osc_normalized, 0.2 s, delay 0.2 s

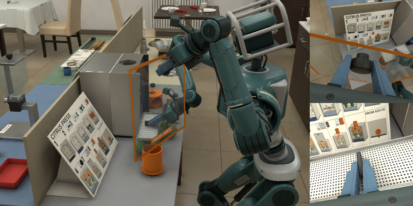R 440 3 943, 82 3 -58, 3 -100 -1, 7. L 343 388 1325, 65 -36 -67, -48 -88 -1, 35. Base. Camera 236 1410 1685, 12 -90 -41, -99 -13 -1

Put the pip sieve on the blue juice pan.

[0.000, 0.000, 0.000, 0.000, 0.000, 0.000, 1.00, 0.000, 0.000, 0.000, 0.000, 0.000, 0.000, 1.00, -0.022, -0.206, -0.003]
